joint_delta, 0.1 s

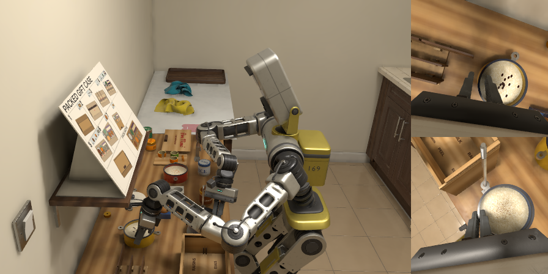R joints 82 -10 -88 100 -113 75 42, 293 211 75, 15 40 -90, 93 -36 -1, 5. L joints 56 44 -46 89 -127 89 35, 565 298 47, 36 3 -93, 9 -100 0, 26. Torso joints 348. Base. Camera 336 1408 981, 1 -90 -43, -100 -2 3

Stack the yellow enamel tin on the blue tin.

R483500476498475485506495 L500500500501500500501500 B500500500
